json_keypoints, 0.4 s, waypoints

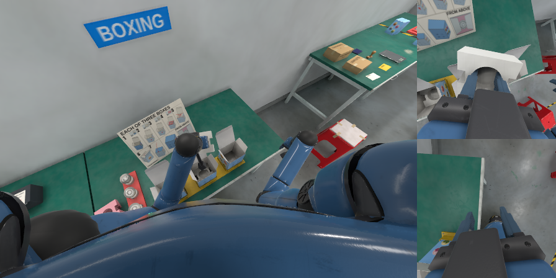R 384 -502 178, 18 -17 -97, -77 -64 -3, 60. L 409 -9 335, 47 -19 -86, -3 -98 19, 40. Base. Camera 96 -8 910, 50 -6 -87, -12 -99 0
{"right": {"points": [362.2, -481.8, 293.7, 414.8, -477.1, 178.8, 353.4, -527.8, 176.2]}, "left": {"points": [352.3, 12.8, 438.3, 407.8, -38.7, 340.5, 409.8, 19.8, 329.0]}, "base": [0.0, 0.0, 0.000]}

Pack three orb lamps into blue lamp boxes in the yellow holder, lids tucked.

{"right": {"points": [362.4, -481.7, 294.1, 415.0, -476.9, 179.3, 353.6, -527.7, 176.7]}, "left": {"points": [374.4, -97.6, 407.5, 416.4, -148.8, 302.4, 404.6, -87.4, 287.4]}, "base": [0.2, -0.4, 0.000]}
